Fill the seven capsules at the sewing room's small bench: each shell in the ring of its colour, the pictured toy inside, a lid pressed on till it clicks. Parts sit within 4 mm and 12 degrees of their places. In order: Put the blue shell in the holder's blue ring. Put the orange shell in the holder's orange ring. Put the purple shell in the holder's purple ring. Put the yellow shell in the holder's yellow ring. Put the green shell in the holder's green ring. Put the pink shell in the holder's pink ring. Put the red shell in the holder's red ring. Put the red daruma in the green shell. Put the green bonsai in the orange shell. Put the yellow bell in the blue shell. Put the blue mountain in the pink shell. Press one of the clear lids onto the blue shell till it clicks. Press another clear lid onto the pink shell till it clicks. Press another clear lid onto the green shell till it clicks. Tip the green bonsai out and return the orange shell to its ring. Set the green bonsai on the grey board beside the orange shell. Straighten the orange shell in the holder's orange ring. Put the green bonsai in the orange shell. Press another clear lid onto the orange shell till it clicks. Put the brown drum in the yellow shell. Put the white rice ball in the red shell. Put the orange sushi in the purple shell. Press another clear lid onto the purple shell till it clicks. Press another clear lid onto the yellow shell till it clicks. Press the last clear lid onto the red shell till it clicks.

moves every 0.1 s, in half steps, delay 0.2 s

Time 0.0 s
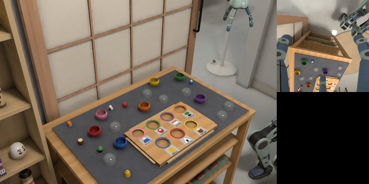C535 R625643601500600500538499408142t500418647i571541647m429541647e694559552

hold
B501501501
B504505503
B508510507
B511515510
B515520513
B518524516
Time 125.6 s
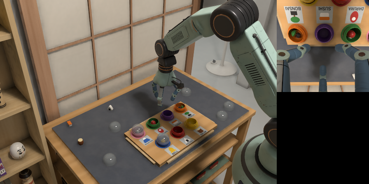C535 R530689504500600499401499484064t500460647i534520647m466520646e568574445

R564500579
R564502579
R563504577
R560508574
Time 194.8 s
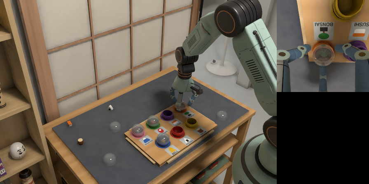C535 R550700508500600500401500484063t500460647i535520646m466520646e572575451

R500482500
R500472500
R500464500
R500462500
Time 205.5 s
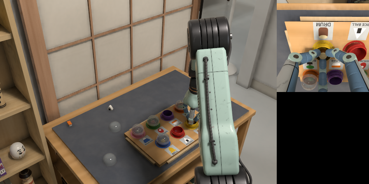C535 R557700481500600500401500483015t500485646i513508646m485508647e544577418

Rt500501499i498499499m502499499
Rt500499500i499500500m501500500
Rt500498500i502501500m498501500
Rt500496500i504502500m496502500
Rt500496500i504502500m496503500
hold
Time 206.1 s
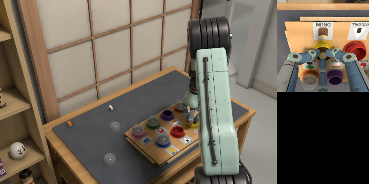C535 R557700481500600500401500483017t500484646i514508646m485508646e544577418

Rt500496501i503502501m496502501
Ri504502501m496502501
R500498500t500496501i504503501m496502501
R500494500t500495501
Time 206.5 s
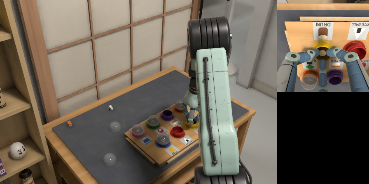C535 R557700480500600500401500483021t500482645i515509646m483510646e544577418

R500486500t500496501i503502501m497502501
R500474500t500499500i501500500m501500500
R500468500t500501500i499499500m502499500
R501470502i499499500
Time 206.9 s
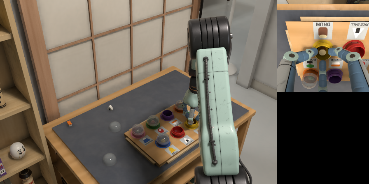C535 R557697480500600500401500483030t500478646i519512647m479512647e544576417

R500478500
R500490500
hold
hold
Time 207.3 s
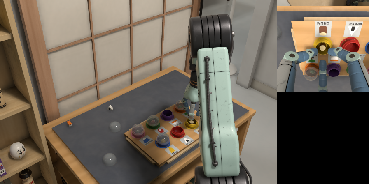C535 R557692481500600500401500483027t500479646i518511647m481511647e544574414

R483490506t500498500i502501500m499501500
R464482513
R441484521
R425494526
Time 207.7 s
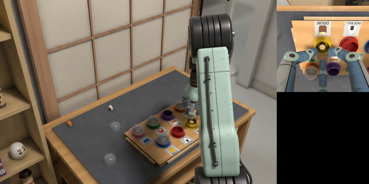C535 R555690481500600500401500483028t500478646i519511647m481511647e542574414

R409498532
R400500535
R398500536
R402500534
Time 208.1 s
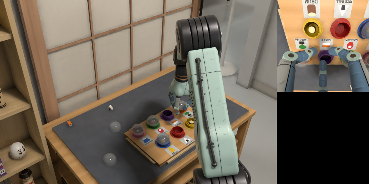C535 R540689487501600500401501483030t500477646i520512647m480512647e535576415

R402500534
R400500535
R400502535
R398500536
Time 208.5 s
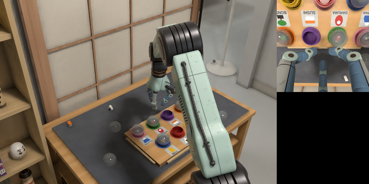C535 R516689495501600500401501483030t500477646i520512647m480512647e523584420

R400500535
R400502535
R402504534
R404510534
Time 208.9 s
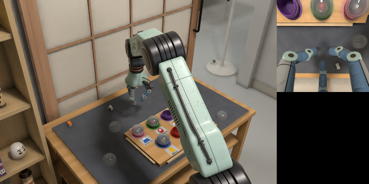C535 R493689503501600500401501483030t500477646i520512647m480512647e513596426

R415520530
R430528524
R452534519
R470534511
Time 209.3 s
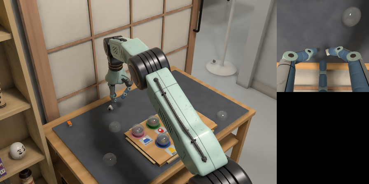C535 R476691509501600500401501483030t500477646i520512647m480512647e507609431

R487520505
hold
hold
hold
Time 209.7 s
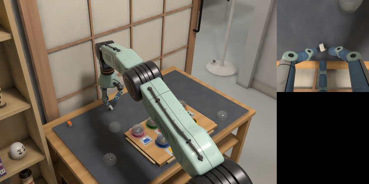C535 R468697512501600500401501483030t500477646i520512647m480512647e504620434

hold
R504504501498516501500
R506508500498532501500
R506510500500538500500
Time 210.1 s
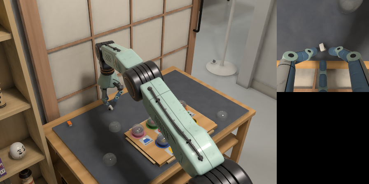C535 R468697512500600500401500485030t500477646i520512647m480512647e504620434

R506508500500538500500
R504508501500536500500
R503510501500536500500
R502512499500536500500
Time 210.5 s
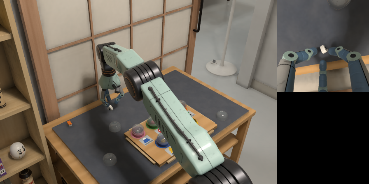C535 R469699511500600499400500509030t500477646i520512647m480512647e505620434

R502514499500532500500
R502520499500520500500
R500526500
R500518500
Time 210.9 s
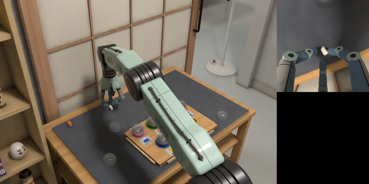C535 R470702512500600499406500535030t500477646i520512647m480512647e505620434

hold
hold
hold
hold
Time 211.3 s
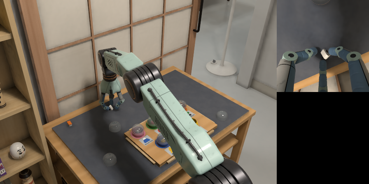C535 R470705511500600499407500538030t500477646i520512647m480512647e504622435

Rt500511500i491494500m509495500
Rt500503499i496497498m504498498
Rt500503500i496498500m503498500
Rt500505500i496498500m504498500
Rt500504501i497498501m502498501
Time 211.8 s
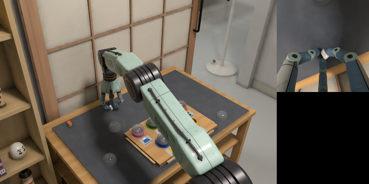C535 R470705511500600499407500538019t500482646i515508646m485509646e504622435

Rt500504500i496498500m504498500
Rt500500499i497498498m503498498
hold
R500494500
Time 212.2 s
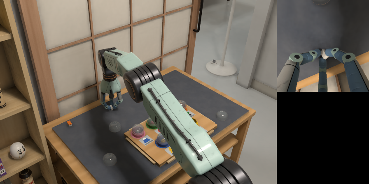C535 R470705511500600499407500538013t500487647i513507647m487507647e504622435

R500480500m502500499
R503462497
R509448495502496499500
R526442484502486499500
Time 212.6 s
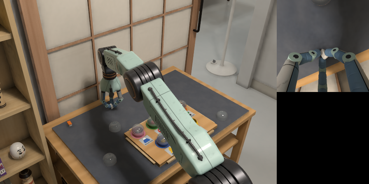C535 R470702511500600499407500538013t500486646i513506646m487506646e504621434

R551446469500476500500
R570460458498470501500
R579478453500468500500
R581492453499466498500
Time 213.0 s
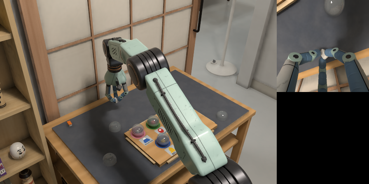C535 R480690505499600500403499522013t500486646i513506646m487506646e509601427

R580498451499464498500
R579500453497464499500
R579500453497466499500
R577500454499466498500
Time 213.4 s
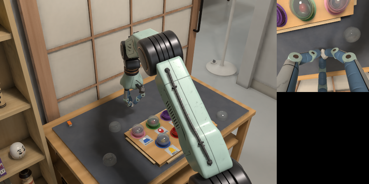C535 R498689495499600500400499496013t500486646i513506646m487506646e516586419

R577500454499464498500
R577500454499464498500
R579500453499466498500
R581500453499466498500
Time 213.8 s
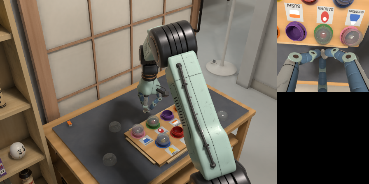C535 R515689485500600500405500469013t500486646i513506646m487506646e523577413

R582502450499464498500
R579506453499468498500
R572512458499472498500
R556518468498478501500
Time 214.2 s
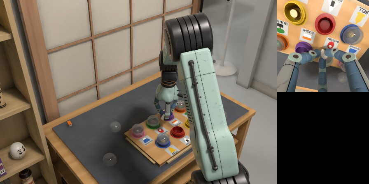C535 R533689474500600500416500447013t500486646i513506646m487506646e531571407

R538524476498486501500
R521522486499492498500
R507512495
hold
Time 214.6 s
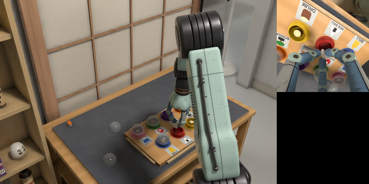C535 R542693469499600500422499437013t500486646i513506646m487506646e535570407

R500500500
hold
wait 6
R501512502
R503524503
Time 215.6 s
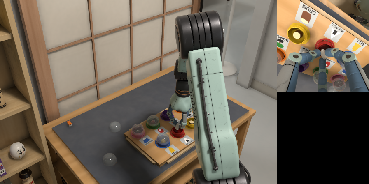C535 R542694469500600500423500436013t500486646i513506646m487506646e535570407

R503526503
R501520502
hold
R499502498
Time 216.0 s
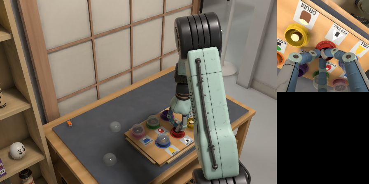C535 R543699469500600500423500436013t500486646i513506646m487506646e535572410

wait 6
Rt500499500i499501499m501501499
Rt500497500i501502500m499502500
Rt500496501i503503501m498502501
Rm498502501
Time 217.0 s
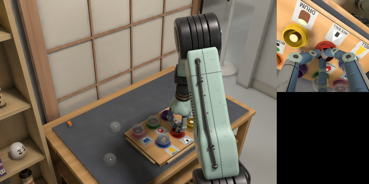C535 R543699469500600500423500436013t500486646i513506646m486507646e535572411

R500494500
R500486500
R500478500
R500474500
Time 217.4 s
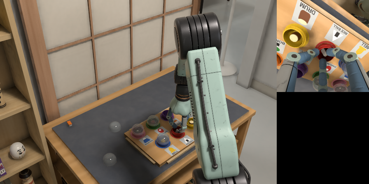C535 R543698469500600500423500436020t500482647i516509647m484509647e535572410

R500472500
R500476500
R500486500
hold
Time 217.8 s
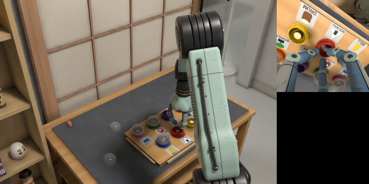C535 R543693469500600500423500436020t500482647i516509647m484509647e535569406

hold
R498498501t500499500m499500500
R484490502t500494500i505503500m495503500
R463484504
R441488508500498500500
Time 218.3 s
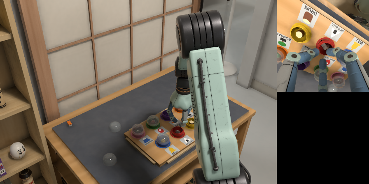C535 R542691469500600500423500436020t500482647i516509647m484509647e535569406

R421492511500494500500
R407496512500492500500
R398498512500490500500
R396500513501490502500
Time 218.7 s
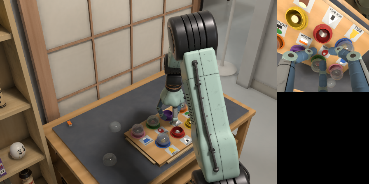C535 R530689471500600500424500435031t500476647i520512647m480512647e529569405

R396502513501490502500
R396500513501488502500
R396500513499488503500
R396500513499488503500
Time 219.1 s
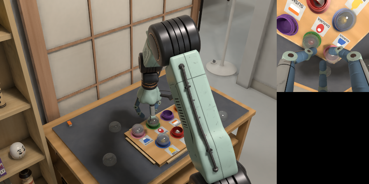C535 R508689473501600500429501430032t500476647i521512647m479512647e519573405

R396500513501488502500
R396500513500488500500
R396500513500490500500
R396500513501490502500
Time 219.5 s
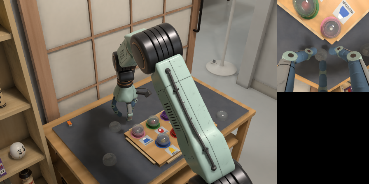C535 R482689477500600500437500422032t500476647i521512647m479512647e507581408

R398500512501488502500
R398500512501488502500
R396502513501490502500
R396504513501490502500
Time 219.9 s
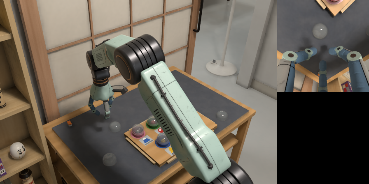C535 R460689479501600500444500417032t500476647i521512647m479512647e497592411

R401510514501490502500
R413520511501490502500
R427528511501492502500
R452532508
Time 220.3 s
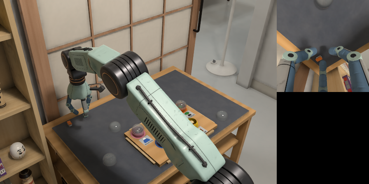C535 R438690482501600500450500413032t500476647i521512647m479512647e488609416

R470532504501498502500
R486520503
hold
hold
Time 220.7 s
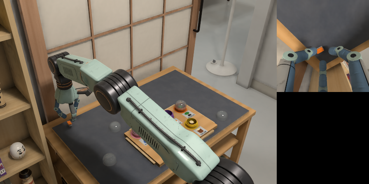C535 R428697483500600500453500412032t500476647i521512647m479512647e484620419

hold
hold
R499514503501498502500
R495528504
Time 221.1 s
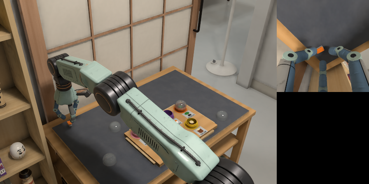C535 R428697483500600500453500412032t500476647i521512647m479512647e484620418

R497536503503498501500
R499534503
R500528500
R498522501
